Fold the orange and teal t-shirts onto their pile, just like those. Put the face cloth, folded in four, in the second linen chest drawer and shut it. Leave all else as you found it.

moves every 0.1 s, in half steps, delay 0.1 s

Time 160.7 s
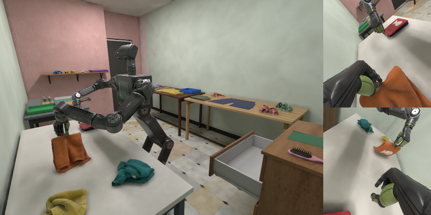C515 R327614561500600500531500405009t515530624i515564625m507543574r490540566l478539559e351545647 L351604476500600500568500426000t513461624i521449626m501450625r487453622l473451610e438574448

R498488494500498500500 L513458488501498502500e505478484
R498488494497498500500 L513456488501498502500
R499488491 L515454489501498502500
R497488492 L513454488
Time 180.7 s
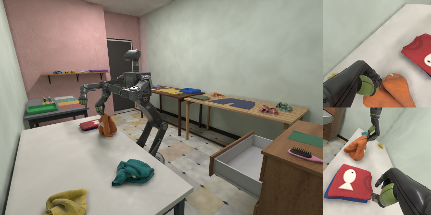C515 R311600627505599484530483406009t515530624i515564625m507543574r490540566l478539559e327558726 L373599567513599510578484560000t513460624i521449626m501449625r487453622l473451610e452551536

L468534474500500497500
L470534475
L470532475502500499500
L470534475
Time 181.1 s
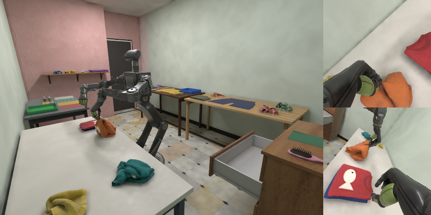C515 R311600627505599484530483406009t515530624i515564625m507543574r490540566l478539559e327558726 L365607561515598511578482560000t513460624i521449626m501449625r487453622l473451610e448554538

L468534474502500499500
L470534475502500499500
L470532475502500499500
L470534475502500499500
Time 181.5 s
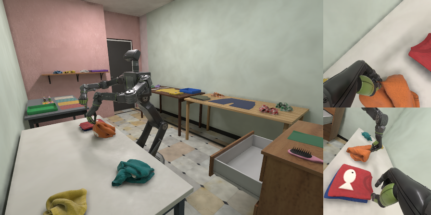C515 R311600627505599484530483406009t515530624i515564625m507543574r490540566l478539559e327558726 L359614557516598512578480559000t513460624i521449626m501449625r487453622l473451610e444558540

L471532477
L472530478502498499500
L473530477
L473530477502500499500
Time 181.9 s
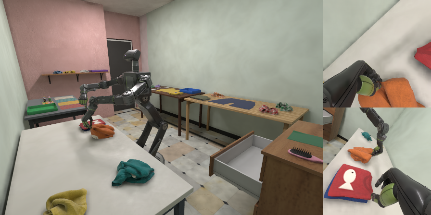C515 R311600627505599484530483406009t515530624i515564625m507543574r490540566l478539559e327558726 L351622551518597514577478559000t513460624i521449626m501449625r487453622l473451610e438561543

L475528479
L476526481502500499500e467504516
L479524481
L479522481499500498500
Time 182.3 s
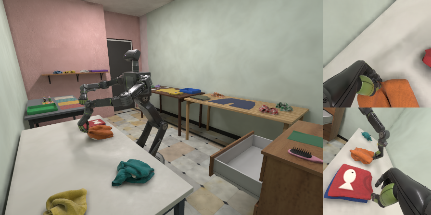C515 R311600627505599484530483406009t515530624i515564625m507543574r490540566l478539559e327558727 L346629546519597515577476559000t513460624i521449626m501449625r487453622l473451610e432563547

L480524483
L481522484502500499500
L482520486
L486516488
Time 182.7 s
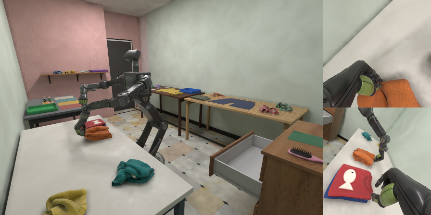C515 R311600627505599484530483406009t515530624i515564625m507543574r490540566l478539559e327558727 L341635542520597516577474559000t513460624i521449626m501449625r487453622l473451610e425564551

L492508493
hold
L504498499500500500500
hold
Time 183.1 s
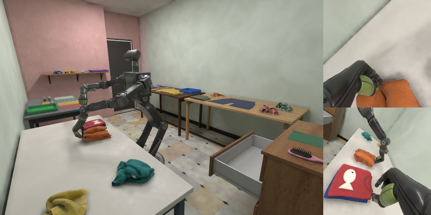C515 R311600627505599484530483406009t515530624i515564625m507543574r490540566l478539559e327558727 L338637541520597516577474559000t513460624i521449626m501449625r487453622l473451610e422565553

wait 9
R506498495 L500496500t507464480l500499500
R509498489 Lt505475488i499513494m503504497r500494501l499495500
R511498485 L500498500t503499498i500492500m502490499r499486501l497484501
R510498483 L502498499t502517501i499481500m502485500r500478500l499479500
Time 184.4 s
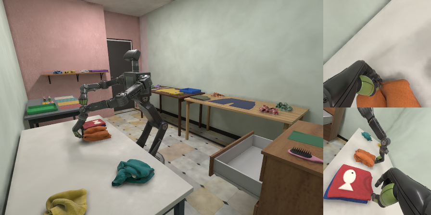C515 R312600626505599484530483406009t515530624i515564625m507543574r490540566l478539559e327558726 L338637540521597516577474559000t513460624i522449626m502449625r487452622l473450609e422565554

R511498482501500502500 L502498499t501521501i499481500m501483500r500484500l501482500
R511498482 Li499485499m501486500r501492499l502490499
R513498481 L500498500t500507500i500494499m500493500r501495499l501495499
R513498481501500502500 L499496498t500501500m500498500
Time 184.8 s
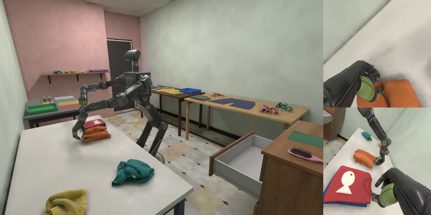C515 R313600623505599484530484406009t515530624i515564625m507543574r490540566l478539559e326559723 L338637540521597516577474559029t515475624i521431626m504432625r487432622l472429610e422565554

R515498479 L498486497498502504500i500501500r500497500
R516500478 L499476496496504505500
R516500478502502499500 L499470496495506506500
R515498477503502500500 L499468496496508508500
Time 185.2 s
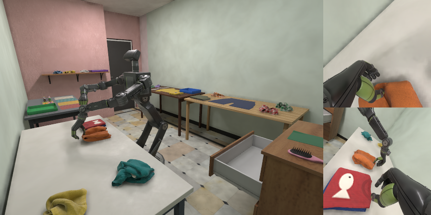C515 R316601618505599485530484406009t515530624i515564625m507543574r490540566l478539559e325560719 L337635539519597514578476558035t515479624i521428625m504428625r488428622l472426609e422564553

R515498477 L501468494496508508500
R515498477e494496475 L502466496494508509500
R517500475 L502464496493508510500
R517500475501500502500 L503464498494508509500
